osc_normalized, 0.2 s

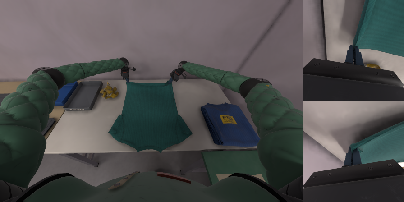R 951 -178 73, 4 47 -88, -100 0 -4, 3. L 968 241 72, 6 0 -100, -100 -1 -6, 4. Base. Head 0 49. Camera 147 0 723, 65 0 -76, 0 -100 0

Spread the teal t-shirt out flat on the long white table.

[0.043, 0.010, -0.094, -0.098, 0.037, 0.011, 1.00, 0.029, -0.001, -0.104, -0.001, 0.050, -0.001, 1.00, 0.000, 0.000, 0.000, 0.000, 0.000]
